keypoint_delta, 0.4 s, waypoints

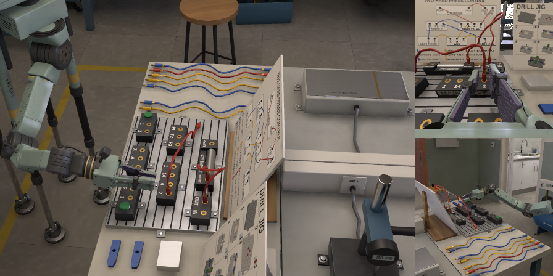R -180 1100 1020, 98 20 -10, -10 0 -99, 20. Base. Camera 1199, -1 68 73, 100 2 0

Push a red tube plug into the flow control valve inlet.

R502430573464586461446587464 B500500500
